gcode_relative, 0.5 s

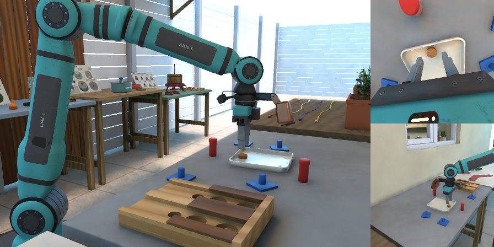R 499 468 54, 0 0 -100, -32 95 0, 44. Camera 1029 -352 304, -68 71 -19, 72 69 0

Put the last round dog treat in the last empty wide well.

G91 G1 X-0.2 Y-0.4 Z-20.1
